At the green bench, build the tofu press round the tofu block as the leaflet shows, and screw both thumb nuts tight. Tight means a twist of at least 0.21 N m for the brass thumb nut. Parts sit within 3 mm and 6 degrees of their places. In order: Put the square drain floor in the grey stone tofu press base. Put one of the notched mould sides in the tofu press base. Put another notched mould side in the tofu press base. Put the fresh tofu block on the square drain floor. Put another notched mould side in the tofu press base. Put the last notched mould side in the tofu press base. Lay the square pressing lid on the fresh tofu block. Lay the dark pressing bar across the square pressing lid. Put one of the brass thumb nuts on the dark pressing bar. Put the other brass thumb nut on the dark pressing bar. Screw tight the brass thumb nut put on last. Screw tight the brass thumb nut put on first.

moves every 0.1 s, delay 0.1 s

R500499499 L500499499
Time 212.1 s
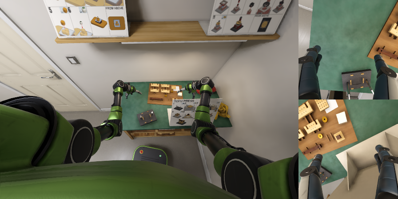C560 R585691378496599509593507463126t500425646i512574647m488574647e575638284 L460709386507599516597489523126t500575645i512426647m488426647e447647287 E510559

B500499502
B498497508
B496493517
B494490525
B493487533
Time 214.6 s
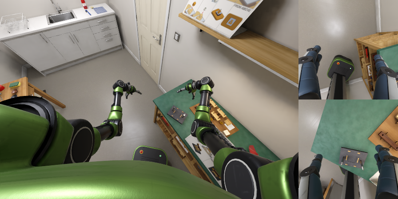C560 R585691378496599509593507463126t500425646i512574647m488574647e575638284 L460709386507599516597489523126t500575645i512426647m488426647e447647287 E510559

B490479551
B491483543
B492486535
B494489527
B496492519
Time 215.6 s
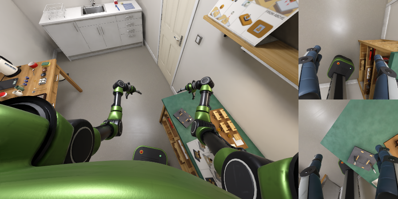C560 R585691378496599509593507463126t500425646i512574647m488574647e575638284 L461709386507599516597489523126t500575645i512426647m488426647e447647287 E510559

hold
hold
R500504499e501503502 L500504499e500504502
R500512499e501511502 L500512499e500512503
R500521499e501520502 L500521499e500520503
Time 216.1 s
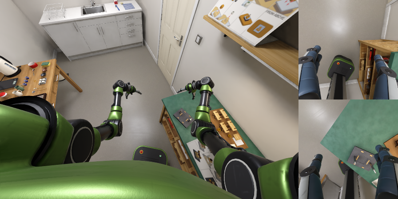C560 R585691378496599509593507463126t500425646i512574647m488574647e575638284 L460709386507599516597489523126t500575645i512426647m488426647e447647287 E510559

R500527499e501525502 L500527499e500525502
R500528499e500527502 L500528499e500527502
R500524499e500525502 L500524499e500526502
Re500517502 L500515499e500518502
hold
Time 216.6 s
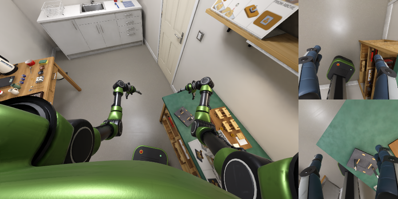C560 R585691378496599509593507463126t500425646i512574647m488574647e575638284 L461709386507599515597489523126t500575645i512426647m488426647e447647287 E510559

hold
hold
hold
R505502494500497496500t500507500i500493500m500493500
R513503488499494490500t500512500i500488500m500488500
R525506478499487482500t500511500i500489500m500489500
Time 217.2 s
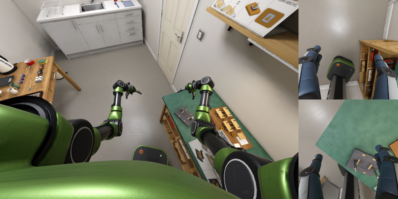C560 R586691377498600509593505465124t500429646i512570647m488570647e575639283 L461709386507599516597489523126t500575645i512426647m488426647e447647287 E510559

R535508471499481476500t500511499i500490499m500490499
R541509466500474472500t500511500i500489500m500489500
R544509464499469472500t500511500i500489500m500489500
R546508465499465474500t500512500i500488500m500488500
R546508466497463476500t500511500i500489500m500489500
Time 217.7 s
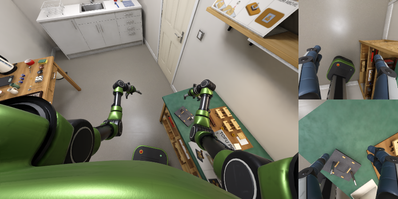C560 R601694366527595514596473494088t500447646i512552647m488552647e573644275 L461709386507599516597489523126t500575645i512426647m488426647e447647287 E510559

R546508467496461479500t500511500i500489500m500489500
R545508468495460481500t500504500i500497500m500497500
R546507469495459484500t500513498i500490499m500490499
R545507469494458487500t500503500i500498500m500498500
R545506469493457489500t500513498i500489499m500489499
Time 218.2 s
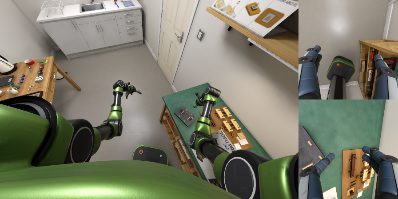C560 R620697355540587530575450544060t500462645i512539646m488539646e574647267 L461709386507599516597489523126t500575645i512426647m488426647e447647287 E510559

R545506469493457490500t500497500i500501500m500501500
R545506470493457492500t500496500
R545506470492457493500
R545506470492457494500
R545506470491457495500
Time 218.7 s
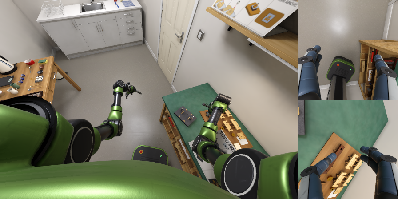C560 R638700344529586543530449581061t500460645i512538646m488538646e579647263 L461709386507599516597489523126t500575645i512426647m488426647e447647287 E510559

R545506470491457495500
R545507469491456496500
R545507468490456496500
R546507468490456496500
R546507468490457496500
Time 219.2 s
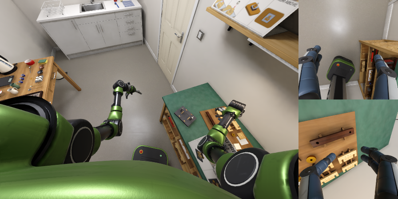C560 R655703333509589544480458588062t500460645i512539646m488539646e585646263 L460709386507599516597489523126t500575645i512426647m488426647e447647287 E510559

R546507467490457496500
R545508467489457496500
R545508466489457495500
R545509466489457494500
R545509464489457493500
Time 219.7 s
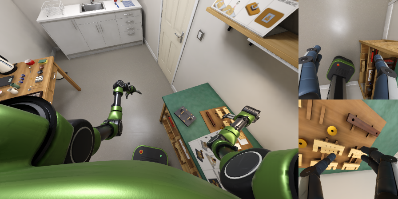C560 R673706321490595531430471565062t500460645i512539646m488539646e597641264 L460709386507599516597489523126t500575645i512426647m488426647e447647288 E510559

R544510463489457492500
R544511462489457491500
R543511462490458489500
R542513462492459488500
R537516465494464488500
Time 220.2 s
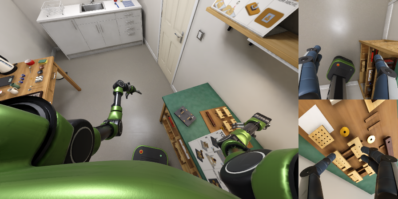C560 R693711305489599507401488511062t500460645i512539646m488539646e608635262 L460709386507599516597489523126t500575645i512426647m488426647e446647287 E510559

R530520470496470489500
R520520479497480491500
R510518488499489494500
R503512494
hold
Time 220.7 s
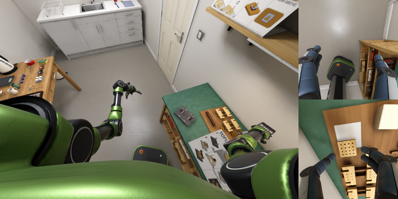C560 R703719296499600500402499478062t500460645i512539646m488539646e612633259 L460709386507599516597489523126t500575645i512426647m488426647e446647288 E510559

hold
hold
R499499499500500500500
hold
hold
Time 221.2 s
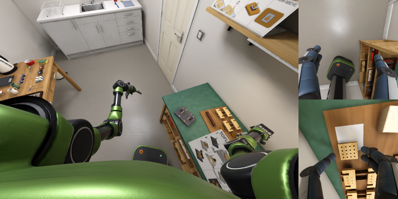C560 R704720295500600500402500478062t500460645i512539646m488539646e613633259 L460709386507599516597489523126t500575645i512426647m488426647e446647288 E510559

hold
R498499500500499500500
R497500500500498500500
R497502501
R497504500
R498506500
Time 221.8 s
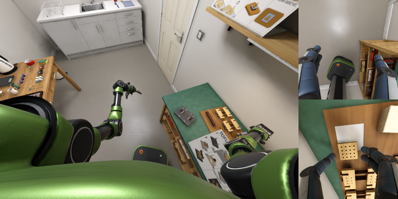C560 R703721295500600500403500476062t500460645i512539646m488539646e612633259 L460709386507599516597489523126t500575645i512426647m488426647e446647288 E510559

R499506499
R499506499
R499506499
hold
hold
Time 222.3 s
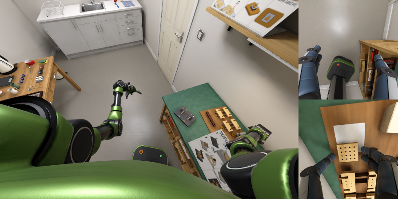C560 R703724296500600500403500476062t500460645i512539646m488539646e614631260 L460709386507599516597489523126t500575645i512426647m488426647e446647288 E510559

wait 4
R498498499
hold
hold
R498498499
hold
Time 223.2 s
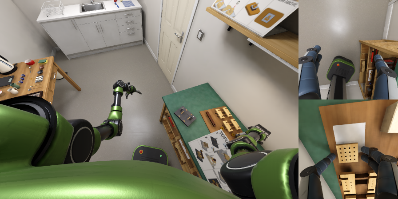C560 R703724296500600500403500476062t500460645i512539646m488539646e614631260 L460709386507599516597489523126t500575645i512426647m488426647e446647288 E510559

hold
hold
Rt500505500i500495500m500495500
hold
Rt500505500i500495500m500495500
Rt500505500i500495500m500495500
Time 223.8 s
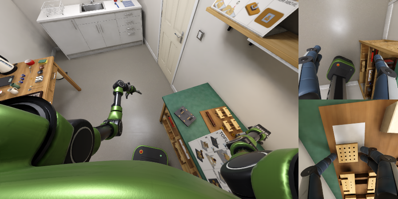C560 R703724296500600500403500476054t500464645i512535646m488535646e614631260 L460709386507599516597489523126t500575645i512426647m488426647e446647288 E510559

Rt500505500i500495500m500495500
Rt500505500i500495500m500495500
R499498499t500501500i500499500m500499500
Rt500508498i500494499m500494499
Rt500517495i500488497m500488497
Rt500522494i500483496m500483496
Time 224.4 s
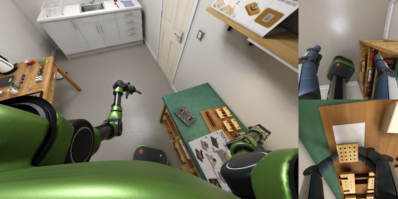C560 R703724296500600500403500476046t500468645i512531647m488532647e614631260 L460709386507599516597489523126t500575645i512426647m488426647e446647288 E510559

Rt500515496i500486497m500486497
Rt500509499
Rt500510498
Rt500512497i500490498m500490498
Rm500489498
Rt500513496i500489498
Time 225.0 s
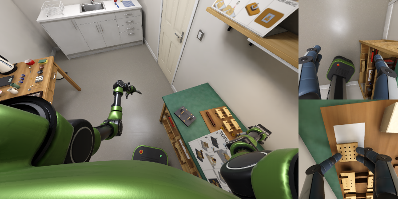C560 R704723296500600500403500476034t500475644i512526646m488526646e615631260 L461709387507599516597489523126t500575645i512426647m488426647e447647288 E510559

hold
R498502498t500515495i500487497m500487497
R498500498
R498497498t500517494i500486496m500486496
R498492499
R498484499
R497476500501500499500
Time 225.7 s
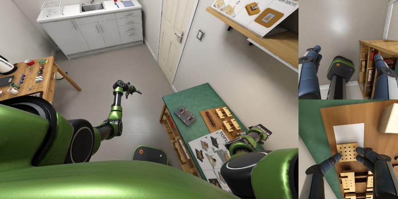C560 R703722295500600500403500476034t500475644i512526646m488526646e612633259 L460709386507599516597490523126t500575645i512426647m488426647e446647288 E510559

R493466503503499497500
R486459506505499496500
R477451511507499493500
R469446514510498491500
R462443517511498489500
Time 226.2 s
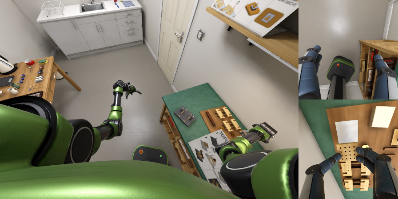C560 R698706299507600507403508475034t500475644i512526646m488526646e599642254 L460709386507599516597489523126t500575645i512426647m488426647e446647288 E510559

R458442519512497489500
R456443521511497489500
R454445522511497489500
R452448523510497489500
R449451523510496490500
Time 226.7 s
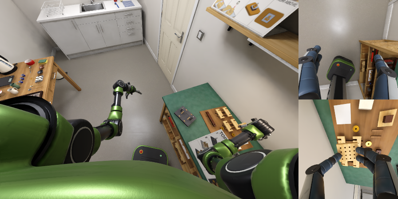C560 R681684307521595522407527474034t500475644i512526646m488526646e579651248 L461709386507599516597489523126t500575645i512426647m488426647e447647288 E510559

R447455523509496490500
R444459524508495491500
R441465524506495491500
R438470525505494492500
R436479525503494494500
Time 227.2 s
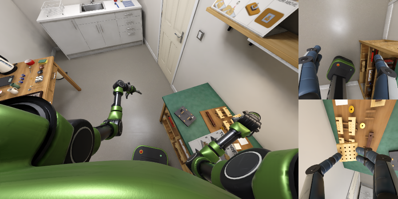C560 R659668317532589533413541472034t500475644i512526646m488526646e564653240 L461709386507599516597489523126t500575645i512426647m488426647e447647288 E510559

R434486525501494496500
R433496525498493498500
R433504524496493499500
R434513523494492501500
R436521522492492503500
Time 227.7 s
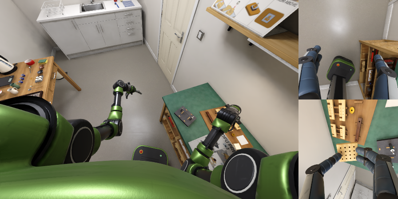C560 R633666327532588534418544463034t500475644i512526646m488526646e557653232 L461709387507599516597489523126t500575645i512426647m488426647e447647288 E510559

R438527521490492506500
R440532521489492508500
R442537520487492509500 L500499499
R444540519486492510500
R446543519485491512500
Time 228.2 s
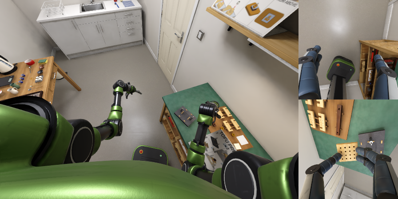C560 R608679335521595522420530449034t500475644i512526646m488526646e558654234 L461709387507599516597489523126t500575645i512426647m488426647e447647288 E510559

R449545518484491514500
R455547516484492514500
R461549513485493513500
R472549509489495510500
R483549505494497507500
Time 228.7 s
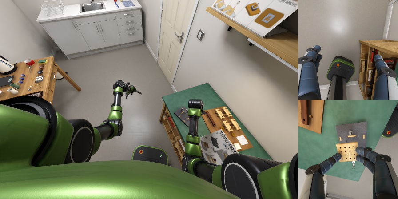C560 R590699341504600502423504437034t500475644i512526646m488526646e560653243 L461709386507599516597489523126t500575645i512426647m488426647e447647287 E510559

R492548501497499504500
R497545499
R499537499
R500528499
R500516499
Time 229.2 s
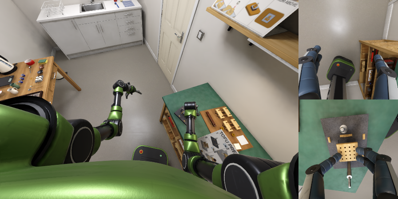C560 R588715341500600499423499436034t500475644i512526646m488526646e560653245 L461709386507599516597489523126t500575645i512426647m488426647e447647288 E510559

hold
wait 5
R501500499
hold
R501500499
hold
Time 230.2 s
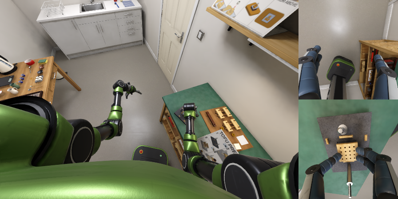C560 R588718341500600499423500436034t500475644i512526646m488526646e560653245 L461709386507599516597489523126t500575645i512426647m488426647e447647288 E510559

hold
R501500500
R501502500
R501503500
R501505499
R500506499
R500507499
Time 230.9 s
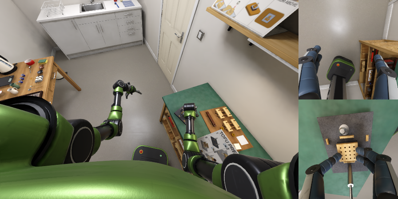C560 R589719341500600499423500436034t500475644i512526646m488526646e561653245 L461709386507599516597489523126t500575645i512426647m488426647e447647288 E510559

R500507499
R500506499
R500504499
hold
hold
